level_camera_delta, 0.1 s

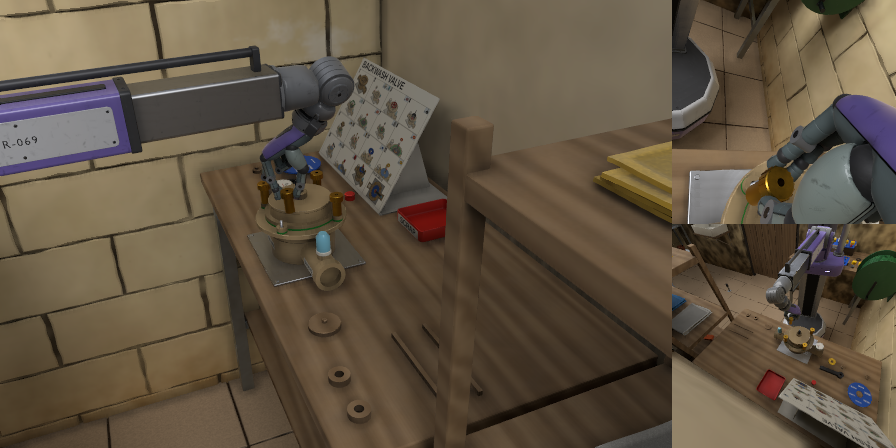R -114 507 1039, 9 100 -3, -96 9 25, 19, tips 15 30 122, 23 64 123, 6 64 123, -8 29 64, -17 31 57. Base. Camera 694, -2 49 87, 100 4 0

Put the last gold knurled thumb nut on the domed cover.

R501500499500500500485t502516494i499491498m500492497r500500499l501500501 B490520500
